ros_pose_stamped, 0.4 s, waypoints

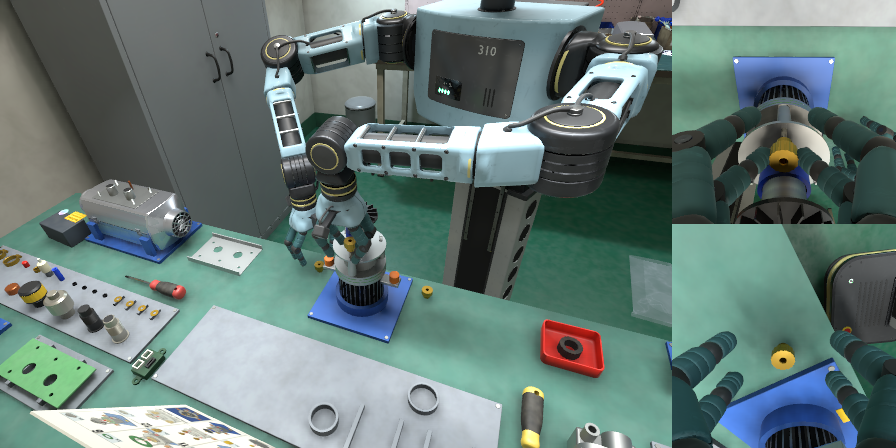R 425 -185 56, 1 8 -100, -99 10 0, 70, tips 19 -44 131, 19 43 131, -19 43 131, -19 -43 131. L 477 5 214, -7 -4 -100, 41 -91 0, 35, tips 18 26 131, 19 -25 131, -19 -17 131, -19 17 130. Base. Camera 825 423 693, -49 -62 -61, -75 66 -8
right_pose: {position: {x: 0.4248, y: -0.1849, z: 0.0562}, orientation: {x: -0.669, y: 0.742, z: 0.027, w: 0.031}}
right_gripper: {position: 0.0702}
right_thumb: {thumb_x: 0.0185, thumb_y: -0.0436, thumb_z: 0.1307}
right_index: {index_x: 0.0186, index_y: 0.0428, index_z: 0.1306}
right_middle: {middle_x: -0.0186, middle_y: 0.0430, middle_z: 0.1309}
right_ring: {ring_x: -0.0186, ring_y: -0.0427, ring_z: 0.1307}
left_pose: {position: {x: 0.4768, y: 0.0055, z: 0.2139}, orientation: {x: 0.977, y: 0.209, z: -0.038, w: 0.010}}
left_gripper: {position: 0.0348}
left_thumb: {thumb_x: 0.0184, thumb_y: 0.0258, thumb_z: 0.1313}
left_index: {index_x: 0.0186, index_y: -0.0251, index_z: 0.1312}
left_middle: {middle_x: -0.0186, middle_y: -0.0172, middle_z: 0.1308}
left_ring: {ring_x: -0.0186, ring_y: 0.0171, ring_z: 0.1303}
base: {forward: 0.0000, left: 0.0000, turn_left: 0.000}

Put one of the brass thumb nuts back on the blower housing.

right_pose: {position: {x: 0.4250, y: -0.1847, z: 0.0562}, orientation: {x: -0.669, y: 0.742, z: 0.027, w: 0.031}}
right_gripper: {position: 0.0704}
right_thumb: {thumb_x: 0.0185, thumb_y: -0.0434, thumb_z: 0.1307}
right_index: {index_x: 0.0186, index_y: 0.0431, index_z: 0.1306}
right_middle: {middle_x: -0.0186, middle_y: 0.0437, middle_z: 0.1304}
right_ring: {ring_x: -0.0186, ring_y: -0.0430, ring_z: 0.1307}
left_pose: {position: {x: 0.4760, y: 0.0047, z: 0.2065}, orientation: {x: 0.977, y: 0.209, z: -0.052, w: -0.002}}
left_gripper: {position: 0.0350}
left_thumb: {thumb_x: 0.0184, thumb_y: 0.0257, thumb_z: 0.1315}
left_index: {index_x: 0.0186, index_y: -0.0254, index_z: 0.1313}
left_middle: {middle_x: -0.0186, middle_y: 0.0049, middle_z: 0.1208}
left_ring: {ring_x: -0.0186, ring_y: -0.0037, ring_z: 0.1205}
base: {forward: -0.0001, left: 0.0001, turn_left: 0.000}
